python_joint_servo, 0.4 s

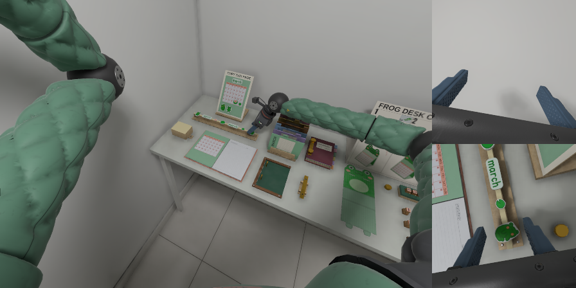R joints 53 57 -69 94 -102 54 -20, 826 -360 63, 29 35 -89, 77 -64 0, 60. L joints 84 -8 2 134 -53 -90 107, 472 375 999, 59 74 32, 73 -30 -62, 110. Torso joints 790. Base. Head -12 47. Camera 142 -22 748, 66 -14 -74, -21 -98 0
right.servo_j([0.917, 0.998, -1.201, 1.635, -1.774, 0.948, -0.341])
right.gripper.move(0.060)
left.servo_j([1.462, -0.137, 0.034, 2.340, -0.926, -1.578, 1.859])
left.gripper.move(0.110)
torso.move(0.790)
base.move(0.000, 0.000, 0.000)
head.move(-0.212, 0.822)

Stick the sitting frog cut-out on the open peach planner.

right.servo_j([0.899, 0.991, -1.205, 1.611, -1.778, 0.927, -0.361])
